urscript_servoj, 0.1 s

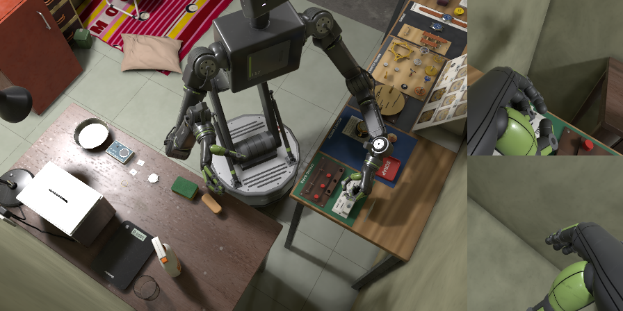R joints 31 34 11 138 24 -81 104, 491 -300 1249, 84 54 -7, 54 -84 6, 96, tips 15 -12 123, 21 106 124, 4 106 125, -13 107 122, -28 104 102. L joints 33 27 -30 74 92 -47 2, 573 93 869, -12 -83 -55, -98 20 -9, 0, tips 18 -35 105, 19 -58 107, 7 -43 73, -10 -40 65, -21 -39 59. Torso joints 427. Base. Camera 951 -455 2338, -42 15 -90, 40 92 -3
servoj([0.5382, 0.5930, 0.1968, 2.4132, 0.4123, -1.4058, 1.8184]) # right
rq_move(0) # right
set_thumb([0.015, -0.012, 0.123]) # right
set_index([0.021, 0.106, 0.124]) # right
set_middle([0.004, 0.106, 0.125]) # right
set_ring([-0.013, 0.107, 0.122]) # right
set_little([-0.028, 0.104, 0.102]) # right
servoj([0.5730, 0.4778, -0.5153, 1.2844, 1.6021, -0.8276, 0.0364]) # left
rq_move(254) # left
set_thumb([0.018, -0.035, 0.105]) # left
set_index([0.019, -0.058, 0.107]) # left
set_middle([0.007, -0.043, 0.073]) # left
set_ring([-0.010, -0.040, 0.065]) # left
set_little([-0.021, -0.039, 0.059]) # left
set_torso([0.427])
set_base([0.000, 0.000, 0.0000])

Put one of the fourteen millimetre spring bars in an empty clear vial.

servoj([0.5511, 0.5477, -0.5729, 1.4366, 1.4730, -0.8117, 0.0991]) # left
rq_move(253) # left
set_thumb([0.018, -0.035, 0.106]) # left
set_index([0.019, -0.059, 0.108]) # left
set_middle([0.006, -0.043, 0.075]) # left
set_ring([-0.010, -0.041, 0.067]) # left
